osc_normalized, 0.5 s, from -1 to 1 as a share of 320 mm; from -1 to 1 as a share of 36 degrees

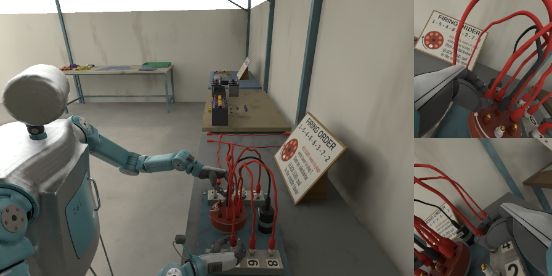R 592 -107 97, 51 85 -16, 86 -51 0, 12, tips 15 34 124, 21 61 125, 4 62 125. L 621 90 126, 28 -84 -47, -95 -32 0, 11, tips 16 -32 124, 21 -60 125, 5 -57 125. Base. Camera 439 -662 699, 13 90 -41, 99 -15 -2

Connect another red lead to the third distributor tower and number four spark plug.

[-0.001, 0.001, -0.044, -0.040, -0.062, 0.002, 0.99, 0.002, 0.016, -0.009, -0.001, -0.006, -0.002, 0.002, -0.006, -0.004, -0.002, 0.002, -0.046, 0.016, -0.059, -0.001, 0.99, -0.002, -0.013, -0.009, 0.000, 0.012, -0.004, -0.001, 0.004, -0.002, 0.000, 0.000, 0.000]
